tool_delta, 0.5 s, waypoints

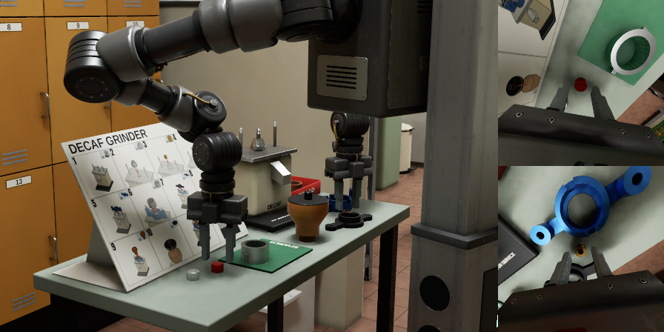R 249 479 1768, 0 100 0, 89 0 45, 38. L -60 476 1372, 0 100 0, 95 0 -32, 40. Base. Camera 510, 0 21 98, 100 0 0

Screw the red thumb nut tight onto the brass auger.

R500499517 L500500518 B500500500
